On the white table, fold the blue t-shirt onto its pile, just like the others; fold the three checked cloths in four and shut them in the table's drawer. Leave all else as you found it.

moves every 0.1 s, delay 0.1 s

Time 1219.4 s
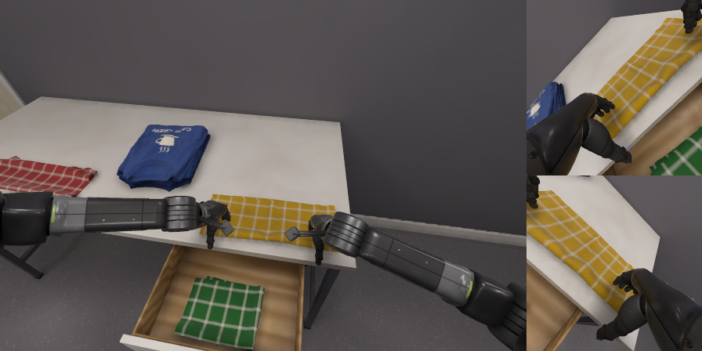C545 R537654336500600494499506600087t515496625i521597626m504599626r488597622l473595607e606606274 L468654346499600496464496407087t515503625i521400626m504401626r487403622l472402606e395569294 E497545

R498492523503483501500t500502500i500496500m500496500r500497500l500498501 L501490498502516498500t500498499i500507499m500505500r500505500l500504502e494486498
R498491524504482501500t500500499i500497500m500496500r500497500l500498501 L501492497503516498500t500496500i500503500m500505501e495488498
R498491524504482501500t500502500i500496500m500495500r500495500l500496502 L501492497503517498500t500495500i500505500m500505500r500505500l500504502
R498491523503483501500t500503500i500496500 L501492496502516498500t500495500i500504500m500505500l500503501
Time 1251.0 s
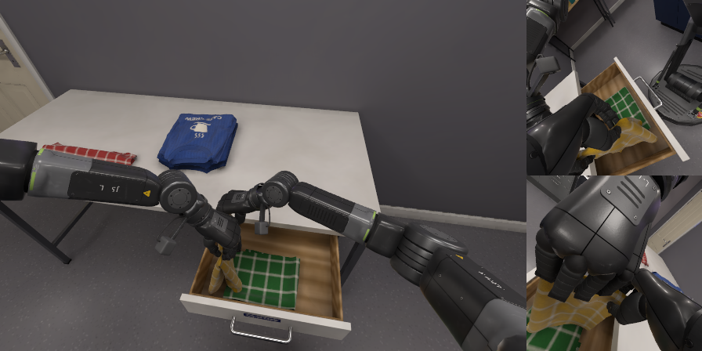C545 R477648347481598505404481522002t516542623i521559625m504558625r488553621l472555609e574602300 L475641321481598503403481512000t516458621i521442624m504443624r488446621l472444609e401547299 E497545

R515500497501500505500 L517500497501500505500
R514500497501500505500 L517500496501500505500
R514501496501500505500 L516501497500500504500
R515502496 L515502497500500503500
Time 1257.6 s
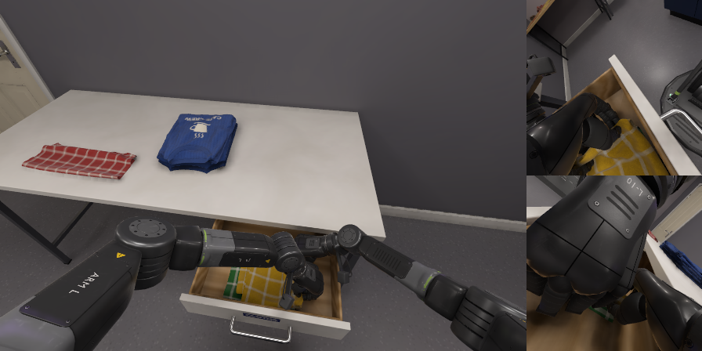C545 R527690339481598505405480522002t516542623i521559625m504558625r488553621l472555609e595614275 L527686313479598502403479512000t516458622i521443625m504443625r488447621l472445609e448597300 E497545

R504497499 L500501499e499505496
R504496499500500499500 L500500499500500499500
hold
R501498499
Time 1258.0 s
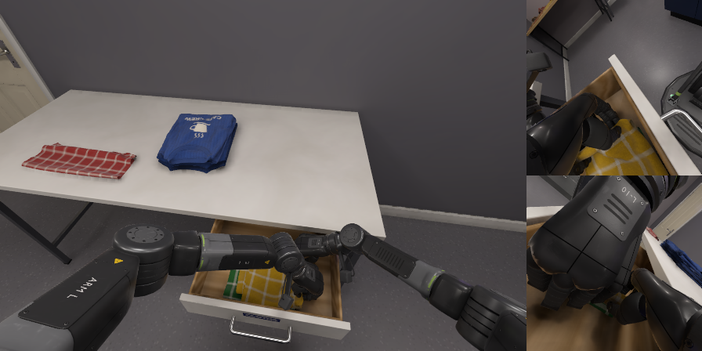C545 R529690339482598504404482522002t516542623i521559625m504558625r488553621l472555609e597613275 L528687313480598502403480512000t516458622i521443625m504443625r488447621l472445609e447600298 E497545

hold
hold
R500498499500500499500t500509496
R501496499t500508497i499492498m500496499 L500498499500500499500
R501495499499500499500t500505498i499494498m500497499r500502500l500502500 L501498499t500496499i500505499m500502500r500499500l500499500
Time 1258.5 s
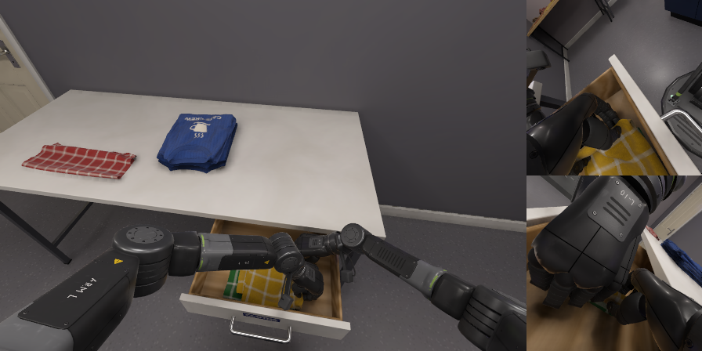C545 R530689339483598504404483522002t516542623i521559625m504558625r488553621l472555609e597612275 L528687313481598502403481512000t516458622i521443625m504443625r488447621l472445609e447600298 E497545

R501496499499500499500t499497501i500499500m500501500r500506500l500506500 L501498499500500499500t499504501i500499500m500498500r500494500l500494500
R501496499500500498500t499490502i500504500m500505500r500508500l499509500 Lt499510502i500496500m500495500r500491500l500492500
R501496499t499492501i500503500m500503500l500506500 L500498499500500499500t499509502m500496500r500494500
R501495499500500499500t500489501i500507500m500506500r500508500l500507500 L501498499t499510502i500493501m500494501r500493500l500493500
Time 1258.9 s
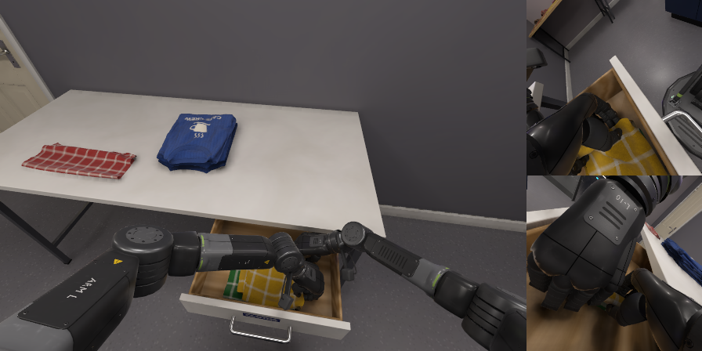C545 R531688339485599504404485523010t515535624i521560625m504561625r488560621l472562609e598611276 L528686313482598502402482512009t515464623i521440625m504440625r488440621l472438609e447600298 E497545

R501496498499500499500t500497500i500502500m500501500r500503500l501502500 L501498499500500499500t500504501i500497501m500497501r500497500l500496500
R501496498t500494500i500506500m500506500r500506500l500506500 L501498499500500499500t500506500i500494500m500494500r500494500l500494500
R501496499500500498500t500498500i500502500m500502500r500502500l500502500 L500498499t500501500i500499500m500499500r500499500l500499500
R501495500t500493500i500507500m500507500r500507500l500507500 L500498499500500499500t500506500i500494500m500494500r500494500l500494500
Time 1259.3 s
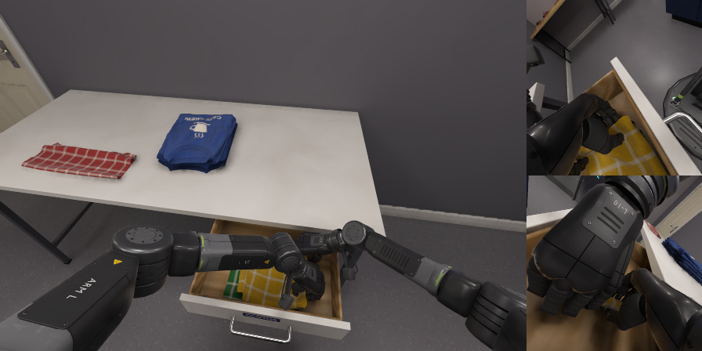C545 R532687338486599503404486523023t515528624i521566625m504566625r488566621l472568609e599610276 L529686313483599502402483512023t515472625i521434625m504434625r487434621l472432609e447600298 E497545

R501495500 L500498499i500496500
hold
hold
hold
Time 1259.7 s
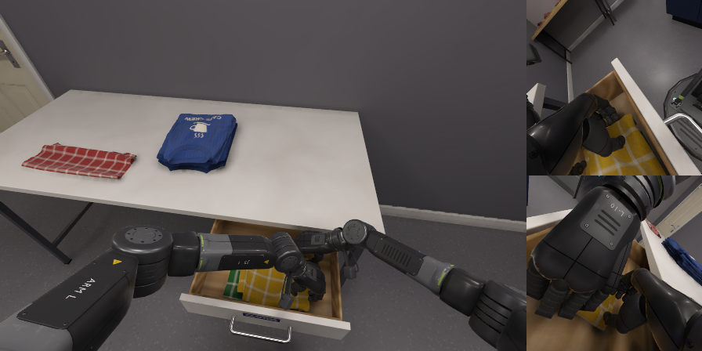C545 R532686339488599503403487523034t515523624i521571625m504571625r488572621l472574609e600609276 L529686313484599502402484512032t515476625i521430625m504430626r487429621l472427609e446600298 E497545

hold
hold
R501493498500500498500t500499500m500501500l500501500e505493503 L501493499500500498500t500501500i500499500r500499500
R503487498499500497500i500501500r500501500e509489504 L502487499500500496500m500499500l500499500
R505484499499500497500l500501500 L503484499500500496500i500499500
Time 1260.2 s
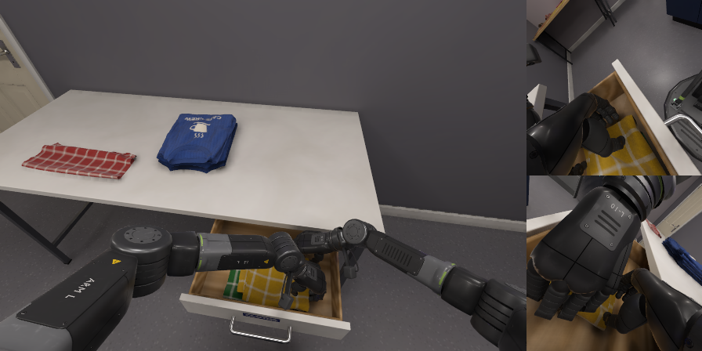C545 R533684338489599503403489523035t515522624i521572625m504572625r488572621l472574609e601609276 L530684312486599502402485512033t515477625i521429625m504429626r487429621l472427609e446600298 E497545

R505485498499500497500t500499500i500501500m500501500r500501500l500501500 L503485498500500496500t500502500i500499500m500499500r500499500
R505483498499500497500t500499500i500501500r500501500l500501500 L502483499500500496500i500499500
R504481498500500497500 L501482500499500496500i500499500m500499500r500499500l500499500
R503477499500500497500 L499478499499499496500
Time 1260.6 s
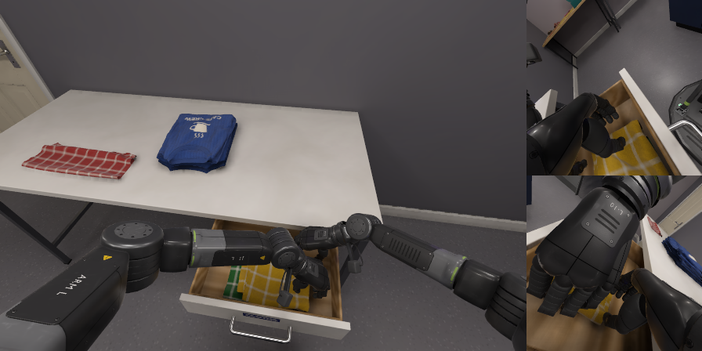C545 R535678338493600501403493523037t515521624i521573625m504573625r488573622l472575609e605604277 L531678312491600502401491512035t514479625i521428625m504428626r487428621l472426609e443598299 E497545

R503473498499501498500 L497475499499498496500i500499500r500499500
R503468499 L493471500500498495500
R502465499500501499500 L492468501500498495500m500499500l500499500
R502465499500502499500 L490469500499498495500e479486505
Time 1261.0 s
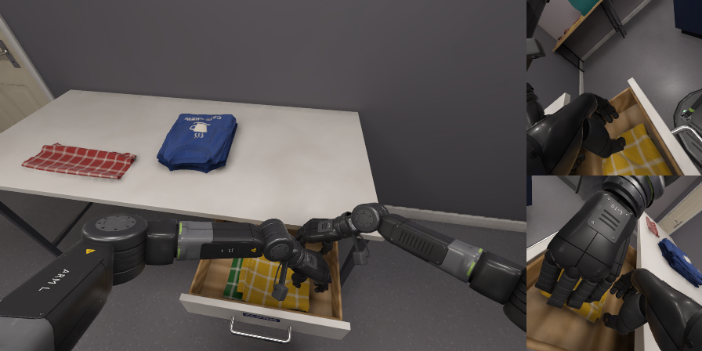C545 R537667338495600501403495524037t515521624i521573625m504573625r488574622l472575609e609599277 L530668312497600501401497510036t514479625i521427625m504428626r487427621l472425609e437595301 E497545

R502466500 L488470501499498495500
R503470501500502500500 L482474503499497496500
R503475502500503500500 L475477505500496497500
R503482502500503501500 L468481507500496497500
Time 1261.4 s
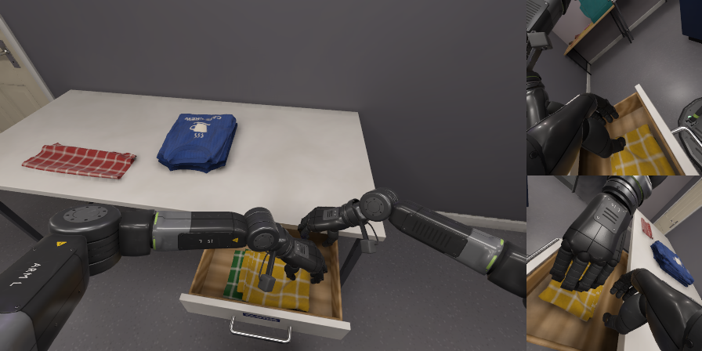C545 R538654338496600501404496527037t515521624i521573625m504573625r488574622l472575609e614593277 L525657314503600500400503506037t514479625i521427625m504427626r487427621l472424609e427590302 E497545

R504485504500504501500 L463484508500496497500
R504487505500504501500e505492500 L461487509500496498500
R504488505501504501500 L460487509500496498500
R505488504501504501500 L460486510500496497500
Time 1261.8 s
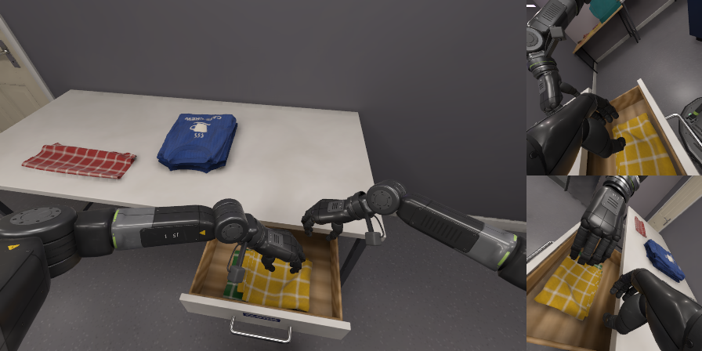C545 R540649340495600502405495532037t515521624i521573625m504573625r488574622l472575609e616590277 L510650317507600501400507500037t514479625i521427625m504427626r487427621l472424609e412587299 E497545

R505488504501504501500 L460486509500496497500e465488484
R504487504500503501500 L460487508500496498500
R504488504500503501500 L460487509500496498500
R505488505500504501500 L460487509500496498500
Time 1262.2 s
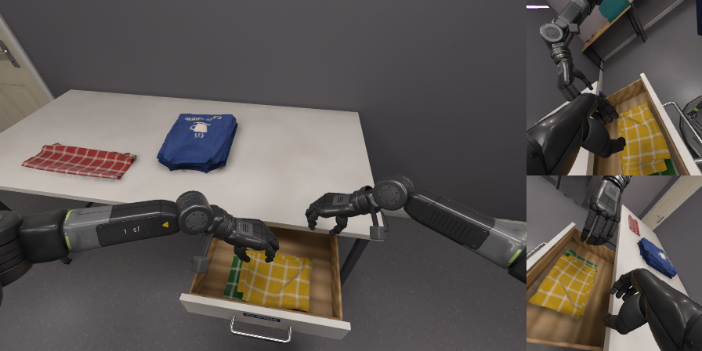C545 R542644342493600503407493537037t515521624i521573625m504573625r488574622l472575609e618588276 L494645321511599501401511495037t514479625i521427625m504427626r487427621l472424609e398582292 E497545

R505488505501504501500 L460487509500496498500
R504487505501504502500 L461486509500496497500
R504488504501504502500 L461486509500496497500
R505488504500504501500 L460487509500496498500
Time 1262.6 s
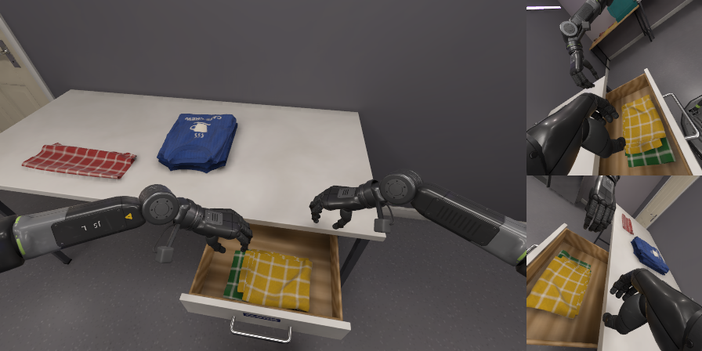C545 R544640345491600504410490542037t515521624i521573625m504573625r488574622l472575609e620586276 L479640326515599502402515489037t514479625i521427625m504427626r487427621l472424609e387579283 E497545

R505489504500503501500 L463488508500496498500
R503492503 L476492505
R501496500501501500500
L499499500
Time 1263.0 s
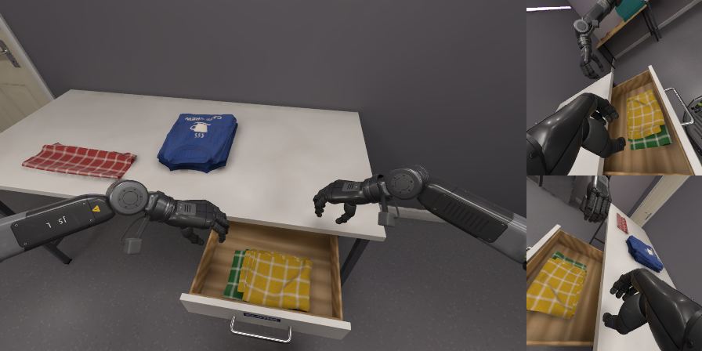C545 R546636347490599504411489545037t515521624i521573625m504573625r488574622l472575609e621585275 L467636329517598503403518485037t514479625i521427625m504427626r487427621l472424609e380576275 E497545

hold
hold
B500501500
B502505500
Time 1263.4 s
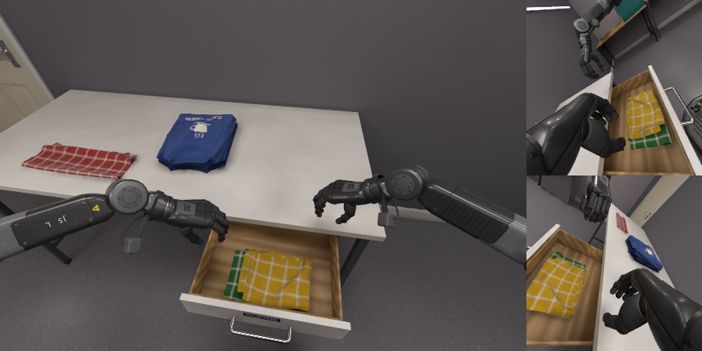C545 R546636346491599505411489545037t515521624i521573625m504573625r488574622l472575609e621585275 L467636329517599503403517485037t514479625i521427625m504427626r487427621l472424609e379576275 E497545

B505510500
R498499500 B508516500
B510521499
B512526499
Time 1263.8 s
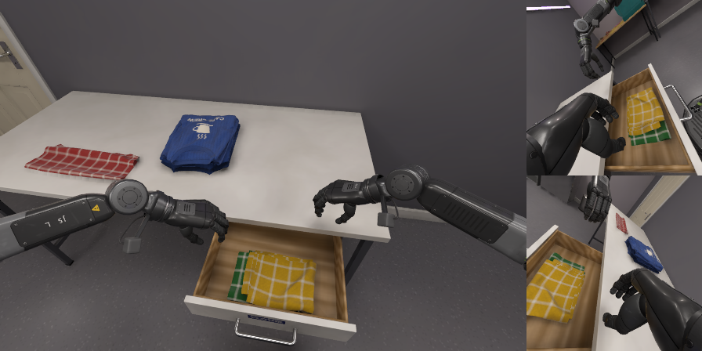C545 R545636347490599505411489545037t515521624i521573625m504573625r488574622l472575609e621585275 L466636329517599503403517485037t514479625i521427625m504427626r487427621l472424609e379576275 E497545

B514531499
B517535500
B519540499
B521545499
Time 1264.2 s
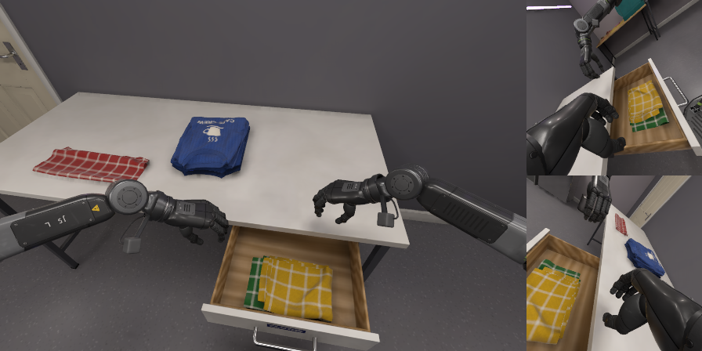C545 R545636347490599505411489545037t515521624i521573625m504573625r488574622l472575609e622585275 L466636329517599503403517485037t514479625i521427625m504427626r487427621l472424609e381576275 E497545

B522548499
B525552499
B527556499
L500499499 B528560499
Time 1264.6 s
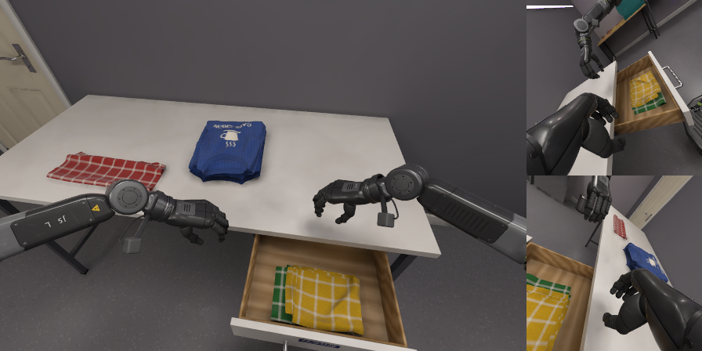C545 R545636347490599505411489545037t515521624i521573625m504573625r488574622l472575609e623585274 L466636329517599503403517485037t514479625i521427625m504427626r487427621l472424609e382576274 E497545

B528561499
B530565498
B531566498
B532568498
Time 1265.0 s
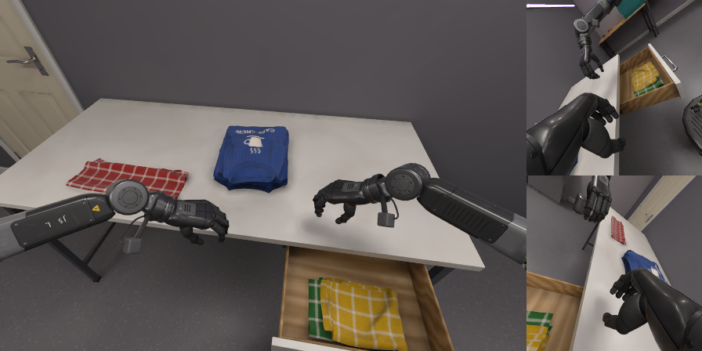C545 R546636347490599505411489545037t515521624i521573625m504573625r488574622l472575609e624585274 L467636329517599503403517485037t514479625i521427625m504427626r487427621l472424609e383576274 E497545

B533568499
B534570499
B533570499
B533571498
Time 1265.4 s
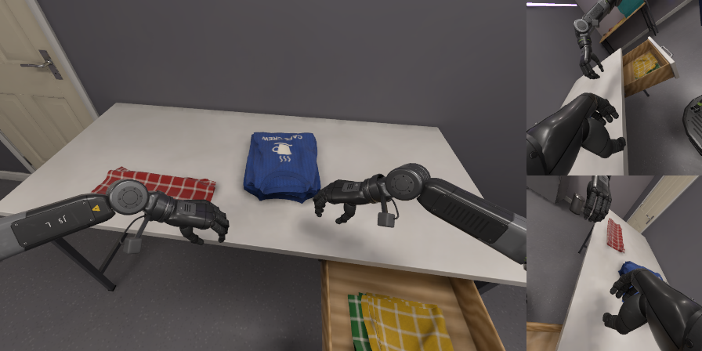C545 R546636346491599505411489545037t515521624i521573625m504573625r488574622l472575609e624585274 L467636329517599503403517485037t514479625i521427625m504427626r487427621l472424609e383576274 E497545

B532570498
B533570498
B532568499
B531565499
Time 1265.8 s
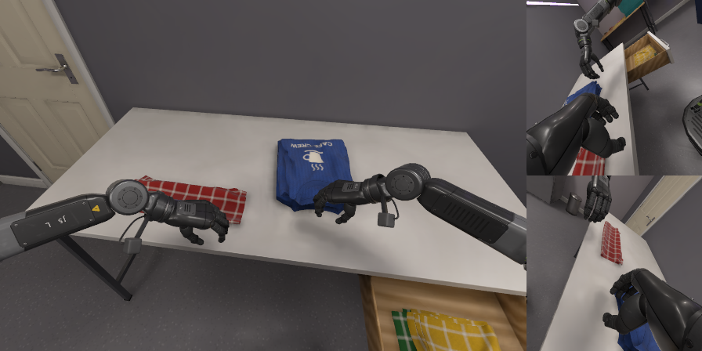C545 R546636347491599505411489545037t515521624i521573625m504573625r488574622l472575609e625585274 L467636329517599503403517485037t514479625i521427625m504427626r487427621l472424609e383576274 E497545

B530564499
B529561498
B528559498
B526556499
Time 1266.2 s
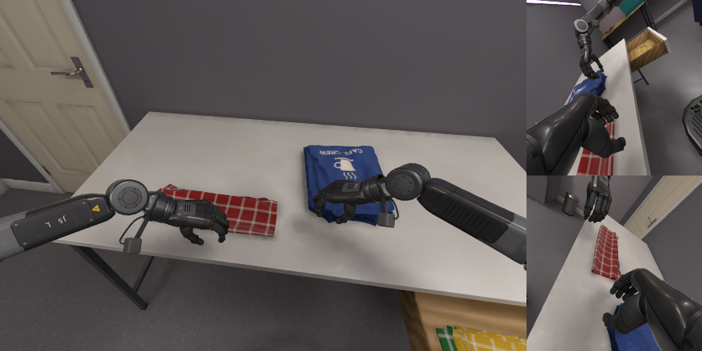C545 R546636346491599505411489545037t515521624i521573625m504573625r488574622l472575609e624585274 L467636328517598503403517485037t514479625i521427625m504427626r487427621l472424609e383576274 E497545

B524552499
B523549499
B521543499
B519540499
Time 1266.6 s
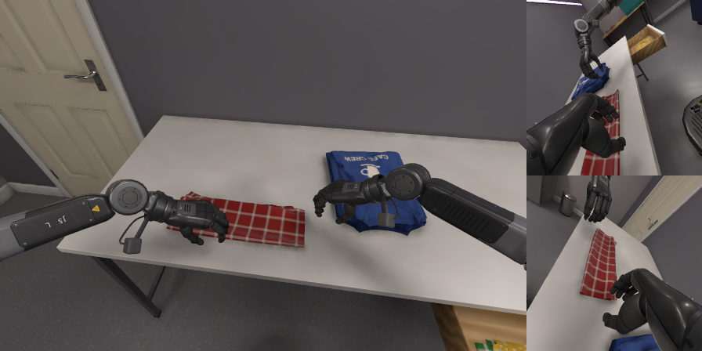C545 R546636346491599505411490545037t515521624i521573625m504573625r488574622l472575609e624585274 L467636328517598503403517485037t514479625i521427625m504427626r487427621l472424609e382576274 E497545

B517536499
L501499499 B514530499
B511525500
B509520500
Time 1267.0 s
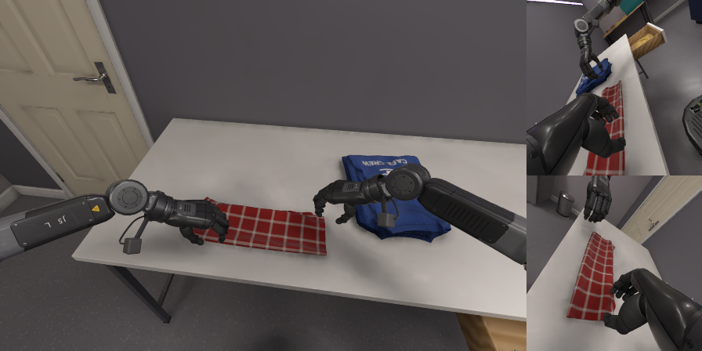C545 R546636346491599505411490545037t515521624i521573625m504573625r488574622l472575609e623585274 L467636328517598503403517485037t514479625i521427625m504427626r487427621l472424609e382576274 E497545

B507515500
B505509500
B502504500
hold
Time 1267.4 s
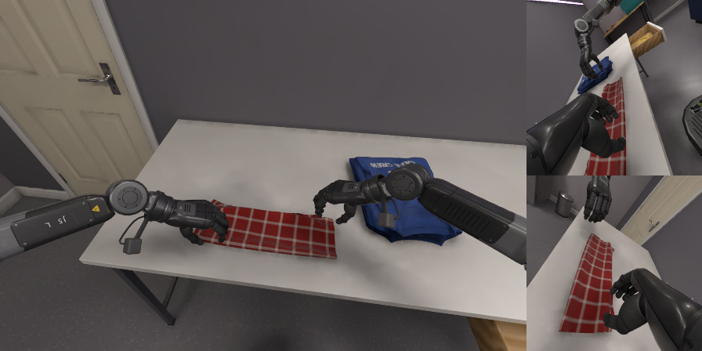C545 R546636346491599505411490545037t515521624i521573625m504573625r488574622l472575609e622585274 L467636328517598503403517485037t514479625i521427625m504427626r487427621l472424609e380576275 E497545

hold
hold
hold
hold
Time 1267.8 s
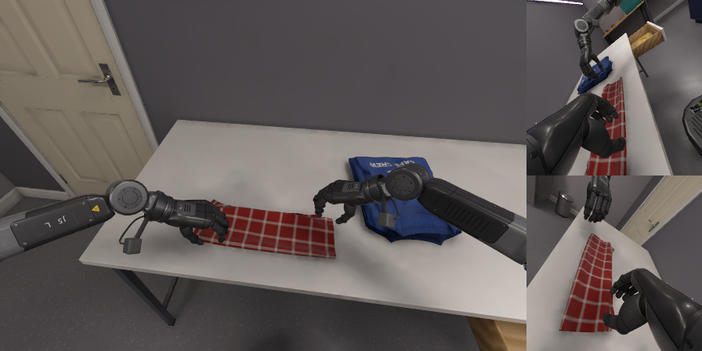C545 R546636346491599505411489545037t515521624i521573625m504573625r488574622l472575609e621585275 L467636329517599503403517485037t514479625i521427625m504427626r487427621l472424609e379576275 E497545

R488502506500498499500t500498500i500501500m500501500r500501500l500502500 L507503502500503501500t501502500i500499500m500499500r500499500l500499500
R477506513499495499500t500497500i500502500m500502500r500502500 L515507504500505503500i500498500r500498500l500498500
R470508517499494498500m500502500l500502500 L521510505500507504500t500502500m500498500
R472508518499494498500i500502500m500502500r500502500l500502500 L520510506500507504500t500502500i500498500r500498500l500498500
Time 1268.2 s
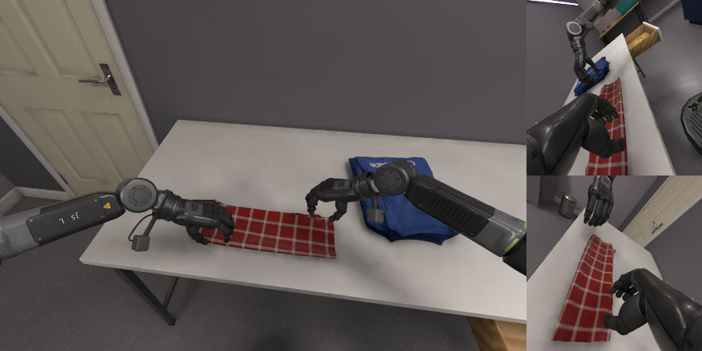C545 R540638350491600504409491541041t515519624i521575625m504574625r488575622l472577609e617587279 L471638330514599502402515489040t515480625i521426625m504426626r487425621l472423609e382577279 E497545

R471507517500495498500 L520510505500507503500t500502500m500498500
R471507516500495498500t500498500i500502500m500502500r500502500l500502500 L519509504500506503500i500498500r500498500l501498500
R472507514500494498500 L519509504500506503500t500502500m500498500
R473508513500494499500 L518509506500506503500l500499500
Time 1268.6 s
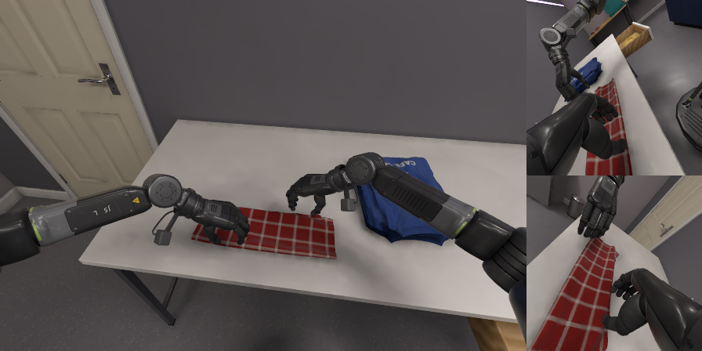C545 R528642357494600502406494534044t514517624i521577625m504576625r488577621l472579609e605591289 L479643332510600500401510499044t515482625i521424625m504424626r487423621l473421609e390580286 E497545

R475509511500495499500 L518509506500506503500
R477509509500497499500 L517509507500505502500
R478509506500497499500 L516509507501504502500
R479510503500497499500 L516509507501503501500
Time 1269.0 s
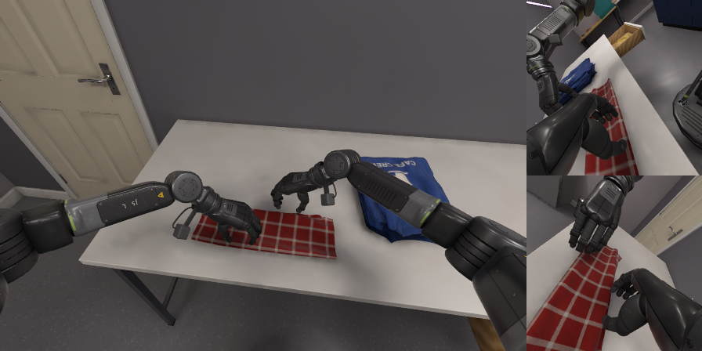C545 R519646361495600501404495528046t514517624i521577625m504577625r488578621l472580609e594593296 L486647335506600499400506507046t515483625i521423625m504422626r487423621l472420609e399582292 E497545

R480510502500497499500 L515509508501503501500
R481510503501497499500 L515509508500503501500
R480510503501497499500 L515509508500504501500
R480510503500497499500 L515509508500504501500
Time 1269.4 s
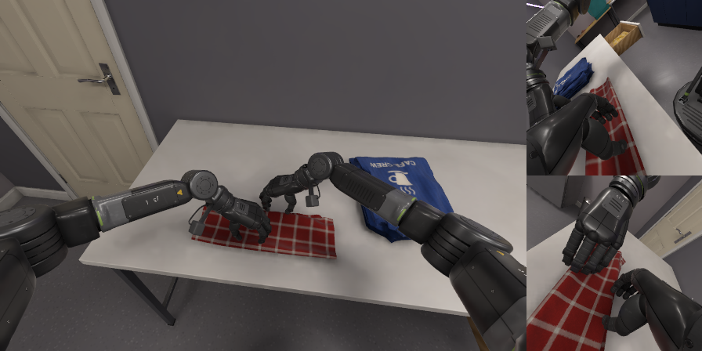C545 R511651363497600501403497524046t514517624i521577625m504577625r488578621l472580609e586595300 L492651338505600499401505511046t515484625i521423625m504422626r487423621l472420609e407584296 E497545

R480509503500497500500 L515508508501503502500
R481509503500497500500 L514508507501503502500
R488505501 L509505504
L503501500500501500500
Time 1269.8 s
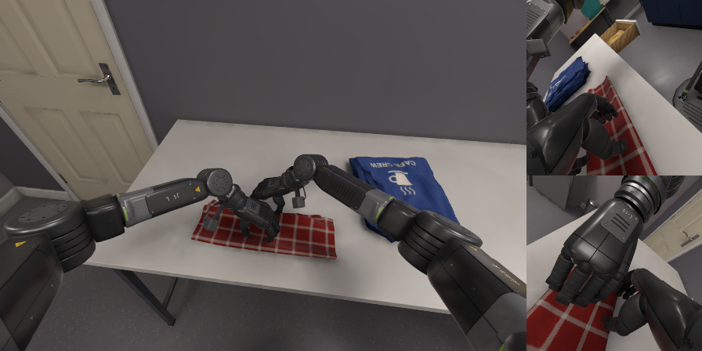C545 R503655364497600500402497520046t514517624i521577625m504577625r488578621l472580609e577597302 L498655342502600500401502516046t515484625i521423625m504422626r487423621l472420609e416586300 E497545

hold
hold
L500499499
hold
hold
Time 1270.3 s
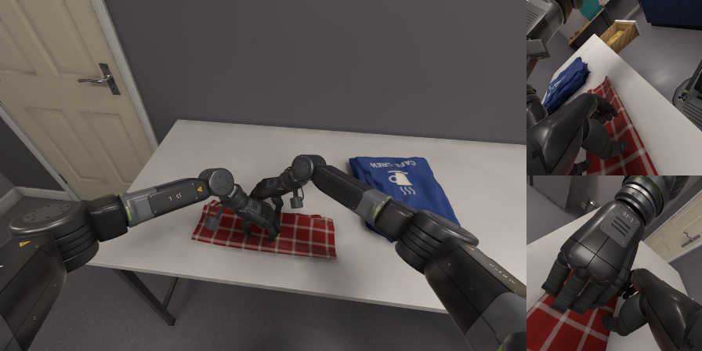C545 R502655365497600500402497520046t514517624i521577625m504577625r488578621l472580609e576597303 L498655342503600500401503516046t515484625i521423625m504422626r487423621l472420609e418587300 E497545

L501499500
R501499499
hold
L500499499
hold
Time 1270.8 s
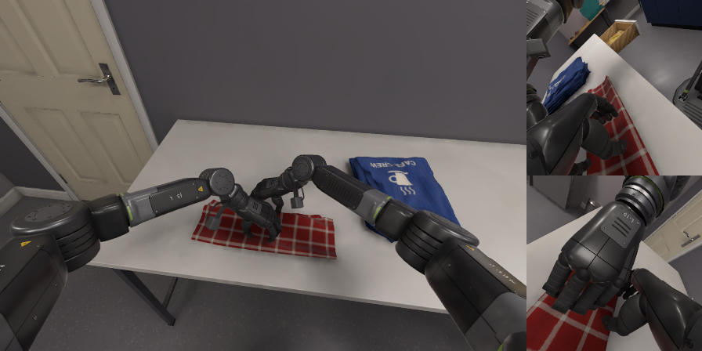C545 R503655365497600500402497520046t514517624i521577625m504577625r488578621l472580609e576597302 L498655342503600500401503516046t515484625i521423625m504422626r487423621l472420609e418587300 E497545

hold
R499505499 L500505499
R499511499e495501501 L500511499
R499514498 L500514499
R499511499 L500512499
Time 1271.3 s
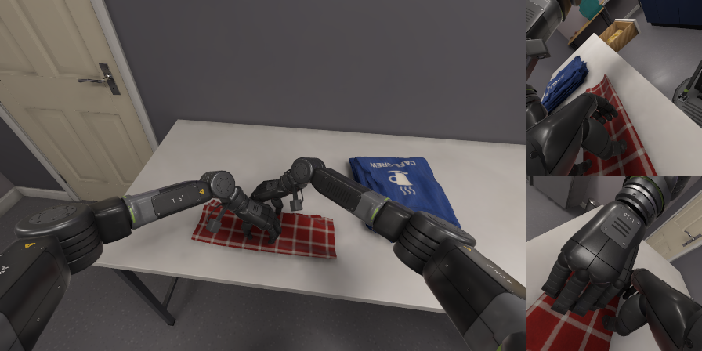C545 R502658365498600500402498520046t514517624i521577625m504577625r488578621l472580609e575597302 L498658342503600499401503517046t515484625i521423625m504422626r487423621l472420609e419588300 E497545

R499510499 L500510499
R500507499 L500508499
R500507498 L500506499
R500505498 L500504499
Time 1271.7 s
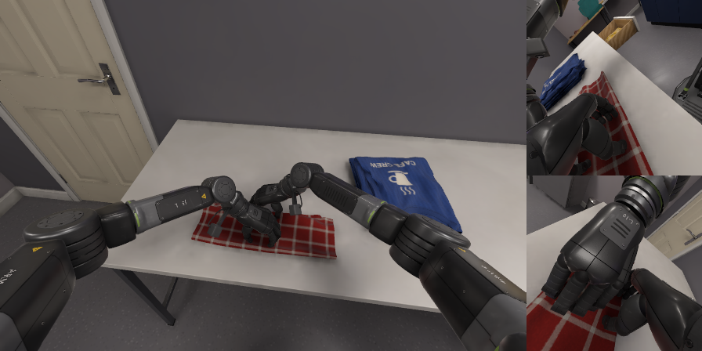C545 R502662365497600500402497520046t514517624i521577625m504577625r488578621l472580609e573599302 L498663342503600499401503516046t515484625i521423625m504422626r487423621l472420609e420590299 E497545

Rt501500500
R500503499 L499502499
hold
hold
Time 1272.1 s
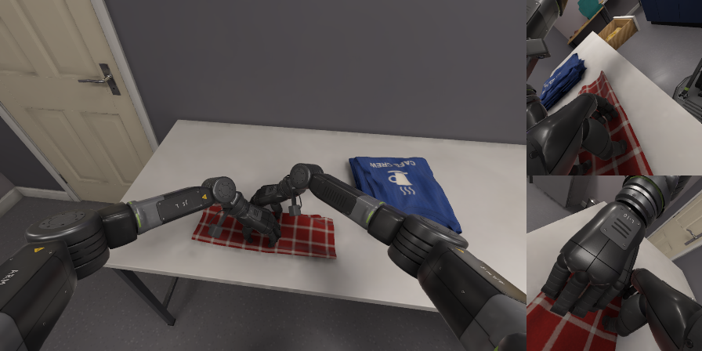C545 R502663365497600501402497520046t514516624i521577625m504577625r488578621l472580609e572599302 L498663343503600500401503516046t515484625i521423625m504422626r487423621l472420609e421591300 E497545

Li500499500
Rt501502501i500498500m500499501r500499500l500499500 Lt500498500i500501500m500502500r500501500l500501500
R501502498500500500500t501505500i500497500m500499500r500495500l500495500 Lt500495499i500502500m500502499r500506500l500506500
Rt501512498i500494499m500498499r500494500l500494500 Lt501490499i500505500m500503499
Rt502519497i500491499m500495499r500494500l500494500 Lt501484497i500508499m500504499r500505500l500505500
Rt501517497i500492498m500495499r500496500 Lt501483497i500509498m500505499r500503500l500503500
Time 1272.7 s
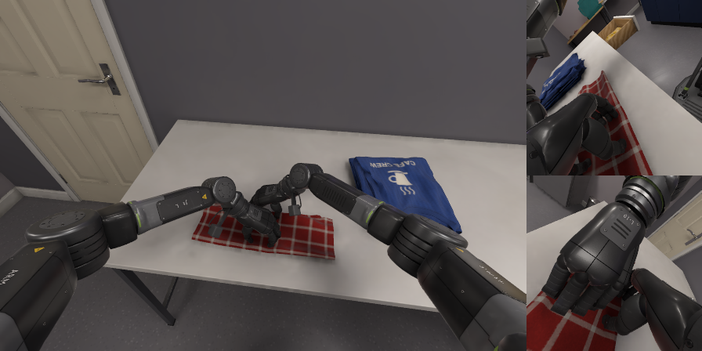C545 R502663365498600501402498520040t515519624i521574625m504575625r488573622l472575609e572599302 L498663343502600500401502516040t515481624i521426625m504425625r487427621l472425609e421591300 E497545

Rt501512498i500493499m500495500r500496500l500496500 Lt501486497i500508498m500505499r500503500l500504500
Ri500495499m500495500r500495500l500495500 Lm500505499r500504500l500504500
R501501499500500499500t500502500i500496500l500495500 Lt500497500i500504500m500504500r500504500l500504500
Rm500497500r500496500l500496500 L500499499500500501500r500504500l500504500
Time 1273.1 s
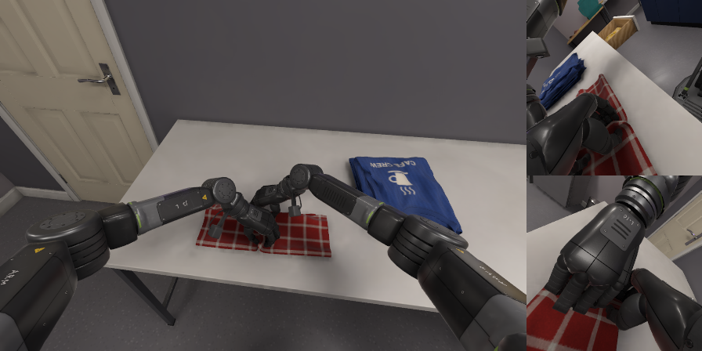C545 R502663365497600501402497520017t516536621i521565624m504569624r488568622l472570609e572599302 L498663342503600500401503516015t516463621i521435623m504431624r487432621l472430609e421591299 E497545

Rt500499501m500498501r500497500l500497500 Lt500501501m500502501r500503500
Ri500498500r500497500l501497500 Lm500502501r500504500l500503500
Rt500503500i500497500m500498501r500497500 Ll500503500
R501501498t500504499i500496500m500498500l500498500 Li500502500m500502500
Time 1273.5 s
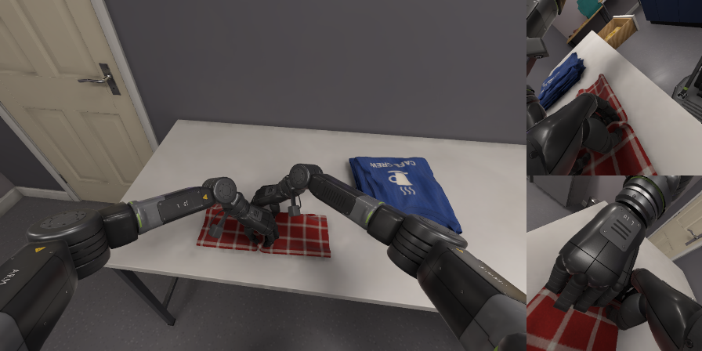C545 R502663365498600501402498519016t516534622i521564624m504566624r488564622l472565609e572599302 L498663342502600500401502516013t516463622i521437624m504434624r487436621l472434609e421591300 E497545

Rt500508498i500494499m500496500r500497500l500498500 Lt500494499i500504500m500503500r500502500l500502500
R501501499499500499500t500509497i500494498l500498500 Lt500493498i499505499m500503499
Rt500510497i500493498m500496499r500497500l500498500 Lt500492498i499505499m500503500r500502500l500502500
Rl500498500 L500500499501500501500t501493498i500506499m500503500r500502500l500502500
